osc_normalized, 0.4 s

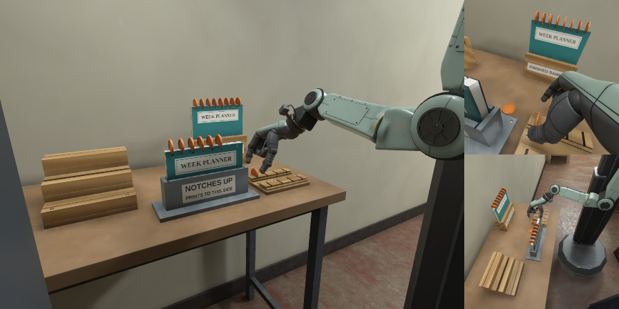R 123 -521 866, 42 -7 -90, -2 -100 7, 44, tips 20 13 149, 19 99 150, 8 53 90, -13 48 80. Base. Camera 556 127 1112, -45 -85 -27, -88 47 -1

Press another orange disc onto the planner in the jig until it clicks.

[-0.001, 0.000, -0.108, 0.012, 0.007, 0.001, 0.45, 0.001, 0.068, -0.001, 0.000, -0.050, 0.000, 0.000, 0.000, 0.000, 0.000, 0.000, 0.000, 0.000, 0.000, 0.000]
